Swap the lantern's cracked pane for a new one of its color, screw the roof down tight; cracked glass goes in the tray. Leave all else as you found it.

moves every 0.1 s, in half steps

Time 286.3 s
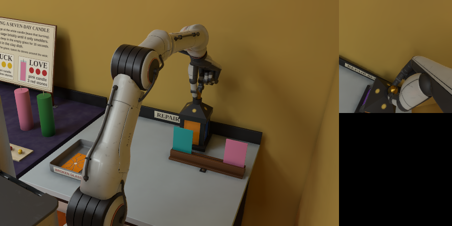C527 R535638578499600501555500583009t521545676i522588678m509564590r486560580l469560573e480569452

R502500496497554497500
R502500496496560498500
R501500498498572499500
R501500498496578498500
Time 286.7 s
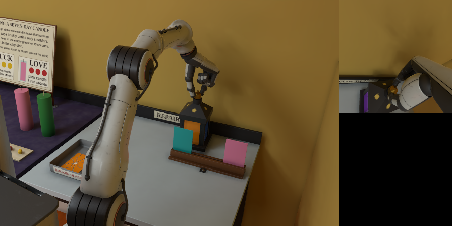C527 R535638578499600501589500546010t521545676i522588678m509564589r486560580l469560572e477571457

R499500497496580498500
R499500497496574498500
R499500497496562498500
R499500497496552500500
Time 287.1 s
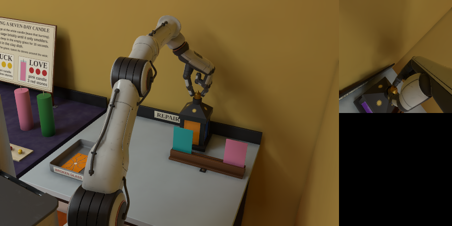C527 R536638578501600501600499500010t521545676i522588678m509564589r486560580l469560572e477583471

R499500497497540501500
R499500497497518501500
hold
hold
